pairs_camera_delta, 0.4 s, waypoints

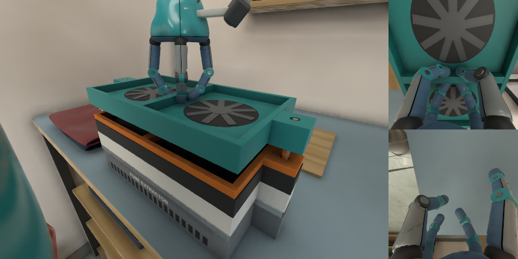R 313 -2 47, 0 89 46, 100 -5 9, 20, tips 0 -20 123, 75 0 122, 0 14 124, -32 0 123. L -21 -59 290, -1 89 45, 8 45 -89, 17, tips 0 16 123, 16 0 122, 0 -15 123, -15 0 122. Base. Head 47 27. Camera 248, 0 -89 -45

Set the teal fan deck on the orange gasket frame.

R: position x=+0 y=+0 z=+0 grip=+1 thumb thumb_x=+0 thumb_y=+0 thumb_z=+0 index index_x=+0 index_y=+0 index_z=+0 middle middle_x=+0 middle_y=+0 middle_z=+0 ring ring_x=+0 ring_y=+0 ring_z=+0 | L: position x=+1 y=+8 z=+3 rotation rx=+0.1 ry=+0.0 rz=-0.1 grip=-15 thumb thumb_x=+0 thumb_y=-18 thumb_z=-11 index index_x=-24 index_y=+1 index_z=-15 middle middle_x=+0 middle_y=+25 middle_z=-15 ring ring_x=+25 ring_y=+1 ring_z=-17 | base forward=+0 left=+0 turn_left=+0.0 | head pan=-0.2 tilt=+0.0
